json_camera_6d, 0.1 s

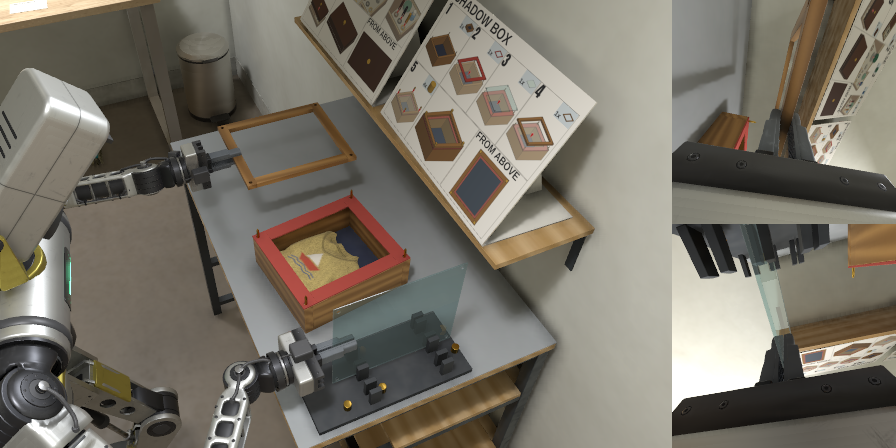R 24 222 1178, 91 -28 29, -41 -66 64, 3. L -237 -161 1505, 92 -29 28, 0 -70 -72, 11. Base. Camera 1945, 0 -70 -72
{"right": {"position": [0.024, 0.222, 1.178], "rotation": [-0.012, 0.699, 0.715, -0.407, -0.656, 0.635], "gripper": 0.003}, "left": {"position": [-0.237, -0.161, 1.505], "rotation": [-0.403, -0.657, 0.637, 0.005, -0.698, -0.716], "gripper": 0.011}, "base": [0.000, 0.000, 0.000]}

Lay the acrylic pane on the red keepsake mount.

{"right": {"position": [0.016, 0.220, 1.171], "rotation": [-0.004, 0.697, 0.717, -0.405, -0.657, 0.636], "gripper": 0.000}, "left": {"position": [-0.238, -0.161, 1.504], "rotation": [-0.403, -0.657, 0.637, -0.002, -0.695, -0.719], "gripper": 0.000}, "base": [0.000, 0.000, 0.000]}
